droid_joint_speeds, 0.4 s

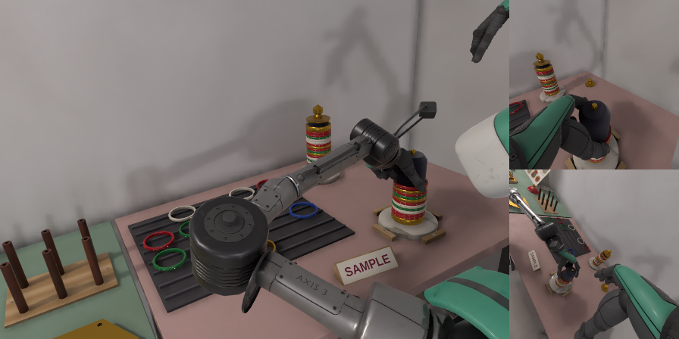R joints 158 51 -64 92 -68 111 -153, 420 -198 365, 0 -1 -100, 87 50 -1, 96, tips 15 -12 123, 21 106 124, 4 106 125, -13 107 122, -28 104 102. L joints 135 40 -90 116 88 -46 75, 518 -81 119, -15 -56 -81, -93 36 -7, 67, tips 18 -12 126, 24 -97 126, 2 -91 125, -10 -40 66, -21 -39 59. Torso joints 56. Base. Camera -43 504 507, 84 -35 -41, -41 -91 -9

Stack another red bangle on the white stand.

[0.00, 0.00, 0.00, 0.00, 0.00, 0.00, 0.00, 0.00, 0.000, 0.000, 0.000, 0.000, 0.000, 0.000, 0.000, 0.000, 0.000, 0.000, 0.000, 0.000, 0.000, 0.000, 0.000, 0.08, 0.00, 0.17, -0.14, 0.27, -0.18, -0.18, 0.22, 0.000, 0.011, 0.000, 0.000, -0.007, 0.000, 0.000, -0.008, 0.000, 0.000, 0.000, 0.000, 0.000, 0.000, 0.000, 0.000, 0.000, 0.000, 0.000]
